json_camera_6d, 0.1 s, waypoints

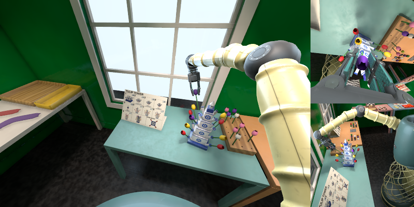R 303 -81 815, 19 96 21, 95 -12 -30, 27. Base. Camera 792, 0 -79 -61
{"arm": {"position": [0.303, -0.081, 0.815], "rotation": [0.261, -0.260, 0.930, 0.946, -0.124, -0.300], "gripper": 0.027}, "base": [0.000, 0.000, 0.000]}

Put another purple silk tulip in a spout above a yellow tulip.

{"arm": {"position": [0.305, -0.061, 0.812], "rotation": [0.261, -0.260, 0.930, 0.946, -0.123, -0.300], "gripper": 0.025}, "base": [0.000, 0.000, -0.001]}
